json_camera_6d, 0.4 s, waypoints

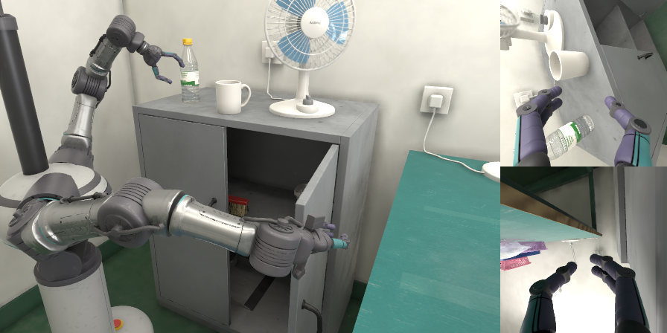R 152 120 607, 68 4 73, -69 -28 66, 15, tips 0 -13 96, 8 12 97, -8 13 97. L -216 -270 988, 69 48 54, -59 81 4, 47, tips 0 29 96, 8 -29 97, -8 -29 97. Camera 677, 0 -92 -38
{"right": {"position": [0.152, 0.120, 0.607], "rotation": [-0.225, 0.961, 0.163, -0.695, -0.275, 0.665], "gripper": 0.015, "thumb": [0.000, -0.013, 0.096], "index": [0.008, 0.012, 0.097], "middle": [-0.008, 0.013, 0.097]}, "left": {"position": [-0.216, -0.270, 0.988], "rotation": [0.421, 0.344, -0.839, -0.588, 0.808, 0.036], "gripper": 0.047, "thumb": [0.000, 0.029, 0.096], "index": [0.008, -0.029, 0.097], "middle": [-0.008, -0.029, 0.097]}}

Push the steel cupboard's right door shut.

{"right": {"position": [0.155, 0.119, 0.610], "rotation": [-0.222, 0.961, 0.162, -0.695, -0.273, 0.666], "gripper": 0.015, "thumb": [0.000, -0.013, 0.096], "index": [0.008, 0.012, 0.097], "middle": [-0.008, 0.014, 0.097]}, "left": {"position": [-0.219, -0.270, 0.986], "rotation": [0.421, 0.344, -0.839, -0.588, 0.808, 0.036], "gripper": 0.075, "thumb": [0.000, 0.043, 0.096], "index": [0.008, -0.043, 0.097], "middle": [-0.008, -0.042, 0.097]}}
